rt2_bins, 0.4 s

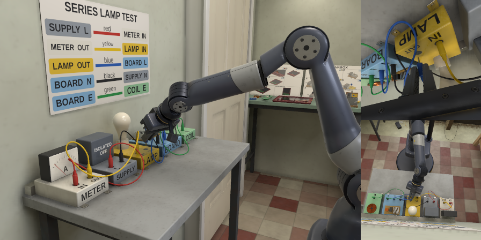R 686 27 85, 69 -25 -68, 33 94 -1, 11. Base. Camera 156 805 356, 45 -86 -22, -89 -46 0

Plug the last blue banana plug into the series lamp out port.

0 129 128 127 128 128 128 255 128 128 128
